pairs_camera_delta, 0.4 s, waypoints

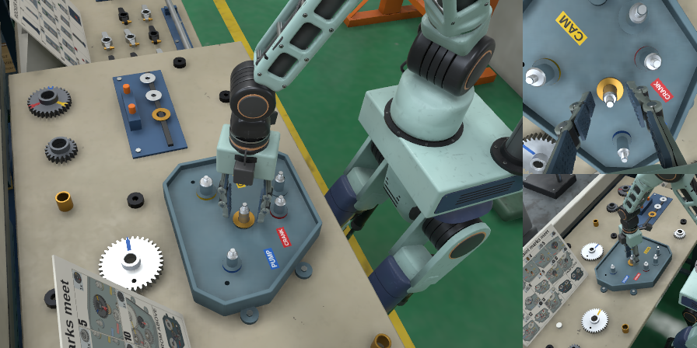R -32 64 949, -7 66 75, 99 15 -4, 51. Base. Camera 828, 7 -65 -75

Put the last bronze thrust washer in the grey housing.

position x=-20 y=-66 z=-23 rotation rx=+1.2 ry=+0.2 rz=-0.2 grip=+5
